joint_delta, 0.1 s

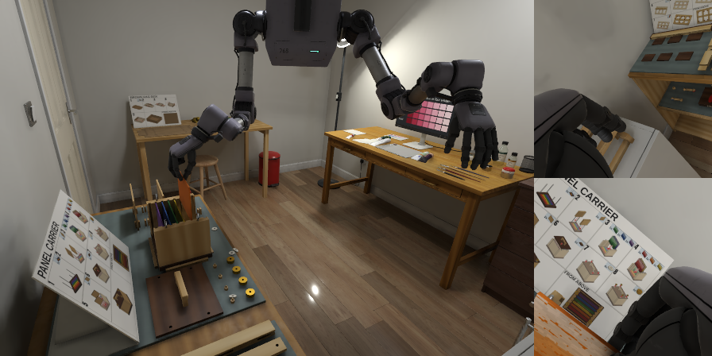R joints 6 0 90 -36 -72 58, 492 -367 284, 5 -9 -99, 58 -81 10, 0, tips 15 39 123, 21 53 125, 5 53 124, -12 43 56, -28 41 51. L joints 26 26 93 25 -82 1, 592 425 434, 0 0 -100, -100 0 0, 96, tips 15 12 123, 26 -105 124, 5 -106 125, -16 -106 122, -40 -102 103. Torso joints 789. Base. Camera 1364 -2 669, -92 -8 -39, -10 99 2

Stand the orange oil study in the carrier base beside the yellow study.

R492502487499522517500t502518493i499488495m500494497r500500500l500500500 L499500501500500500500 B500500500
